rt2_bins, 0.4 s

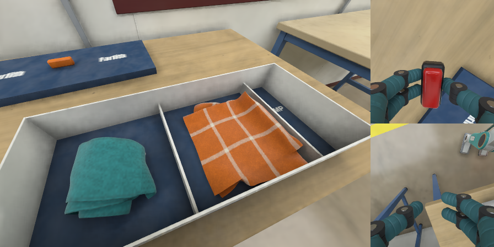R 259 -440 167, 0 1 -100, -17 98 1, 24, tips 0 -21 145, 12 20 147, -12 20 146. L 273 523 122, 0 0 -100, 55 83 0, 22, tips 0 19 145, 12 -19 147, -12 -20 146. Base. Head 5 52. Camera 183 6 231, 62 5 -78, 8 -100 0

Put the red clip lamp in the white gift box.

0 128 128 128 128 128 128 207 128 128 128 128 128 128 128 128 128 140 57 133 129 128 114 240 128 128 128 128 128 128 128 128 128 128 128 128 128 128
